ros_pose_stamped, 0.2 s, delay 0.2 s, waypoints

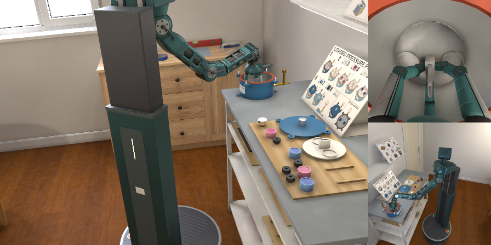R 590 -231 29, 2 0 -100, -99 -10 -2, 13, tips 0 -15 152, 15 8 152, -11 6 150. Base. Camera -1177 -888 782, 76 48 -45, 50 -86 -8
pose: {position: {x: 0.5903, y: -0.2309, z: 0.0294}, orientation: {x: -0.743, y: 0.669, z: -0.010, w: 0.006}}
gripper: {position: 0.0127}
thumb: {thumb_x: 0.0000, thumb_y: -0.0146, thumb_z: 0.1523}
index: {index_x: 0.0145, index_y: 0.0084, index_z: 0.1519}
middle: {middle_x: -0.0110, middle_y: 0.0063, middle_z: 0.1504}
base: {forward: 0.0000, left: 0.0000, turn_left: 0.000}

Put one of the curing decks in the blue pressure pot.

pose: {position: {x: 0.5910, y: -0.2319, z: 0.0270}, orientation: {x: -0.743, y: 0.669, z: -0.012, w: 0.006}}
gripper: {position: 0.0148}
thumb: {thumb_x: 0.0000, thumb_y: -0.0156, thumb_z: 0.1523}
index: {index_x: 0.0157, index_y: 0.0085, index_z: 0.1520}
middle: {middle_x: -0.0120, middle_y: 0.0073, middle_z: 0.1504}
base: {forward: 0.0000, left: 0.0000, turn_left: 0.001}
